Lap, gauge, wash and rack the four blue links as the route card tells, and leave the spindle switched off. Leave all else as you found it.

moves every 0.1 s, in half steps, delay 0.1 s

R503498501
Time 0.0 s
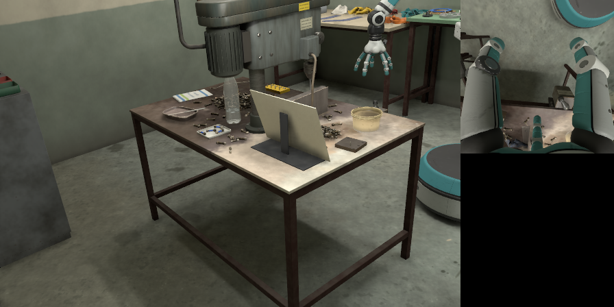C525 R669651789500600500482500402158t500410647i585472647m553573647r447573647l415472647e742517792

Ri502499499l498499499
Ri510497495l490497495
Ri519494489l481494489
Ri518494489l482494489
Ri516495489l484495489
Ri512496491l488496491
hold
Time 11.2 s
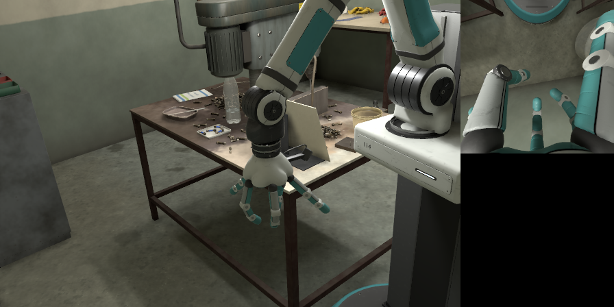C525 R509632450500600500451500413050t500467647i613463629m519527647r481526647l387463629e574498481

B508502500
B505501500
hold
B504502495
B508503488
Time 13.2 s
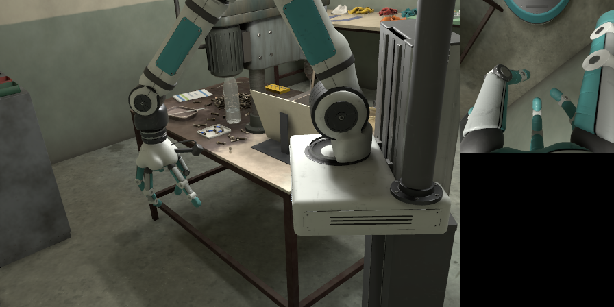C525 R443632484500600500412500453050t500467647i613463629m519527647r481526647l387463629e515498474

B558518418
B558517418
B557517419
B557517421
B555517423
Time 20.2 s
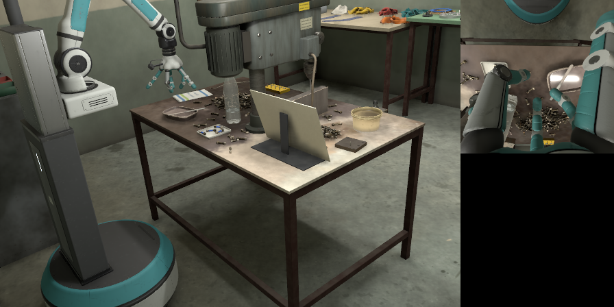C525 R423632721500600500528500596050t500467647i613463629m519527647r481526647l387463629e366498677

hold
hold
hold
hold
hold
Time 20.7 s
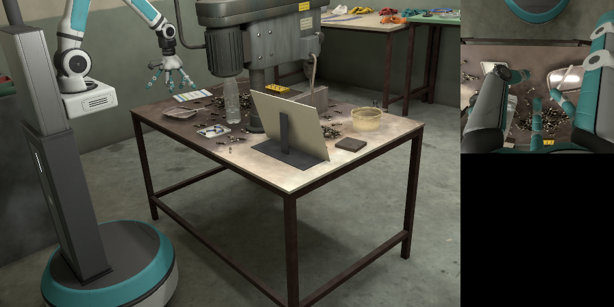C525 R423632721500600500528500596050t500467647i613463629m519527647r481526647l387463629e366498677

B502504500
B508514499
B516527498
B522539498
B526546498
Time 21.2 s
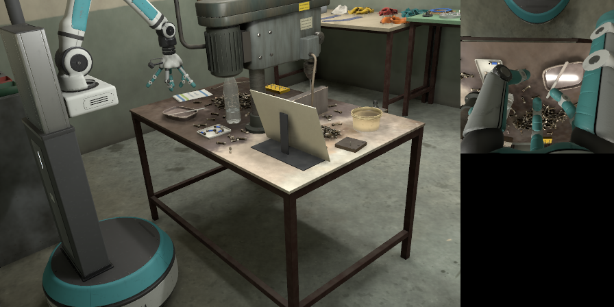C525 R422632729500600501528500596050t500467647i613463629m519527647r481526647l387463629e365498683

B528549498
B527547498
B523540498
B517530498
B509517499
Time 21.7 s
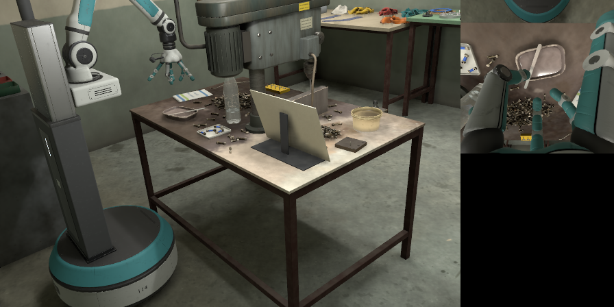C525 R419633758500600500529500596050t500467647i613463629m519527647r481526647l387463629e361498712

hold
hold
hold
hold
hold
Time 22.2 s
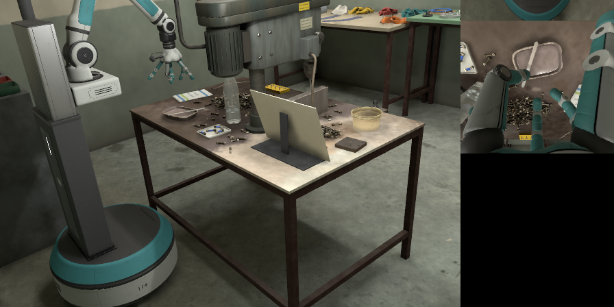C525 R418632759500600500529500596050t500467647i613463629m519527647r481526647l387463629e360498716

hold
hold
hold
R508504487t500503500m498497500r502497500
R517514475t500507500m496494500r504494500
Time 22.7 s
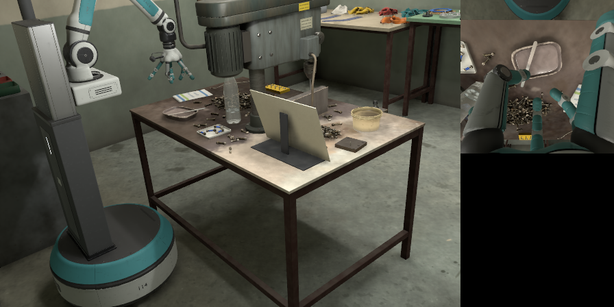C525 R418632760500600500529500596050t500467647i613463629m519527647r481526647l387463629e361498716

R531526456500502500500t500510500m494492500r506492500
R545534438t500511500m493491500r507491500
R552542429498502501500t500506499m496495499r504495499
R555544424497504499500t500502499r501498499
R556546424t500505498i499500501m497496498r503496498l501500501
